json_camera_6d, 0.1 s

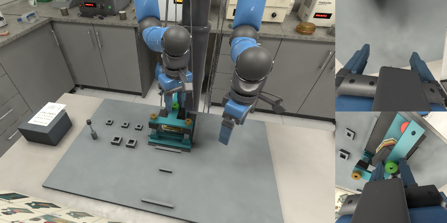R 24 -22 661, 1 73 68, 86 -34 37, 37. L 196 55 593, 1 73 68, 65 -52 55, 94. Base. Camera 1445, -1 -73 -68
{"right": {"position": [0.024, -0.022, 0.661], "rotation": [-0.502, -0.586, 0.636, 0.865, -0.345, 0.365], "gripper": 0.037}, "left": {"position": [0.196, 0.055, 0.593], "rotation": [-0.763, -0.437, 0.476, 0.646, -0.524, 0.555], "gripper": 0.094}, "base": [0.000, 0.000, 0.000]}

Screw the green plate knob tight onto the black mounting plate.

{"right": {"position": [0.024, -0.021, 0.661], "rotation": [-0.503, -0.585, 0.636, 0.865, -0.344, 0.366], "gripper": 0.042}, "left": {"position": [0.196, 0.055, 0.592], "rotation": [-0.764, -0.436, 0.476, 0.646, -0.525, 0.555], "gripper": 0.094}, "base": [0.000, 0.000, 0.000]}
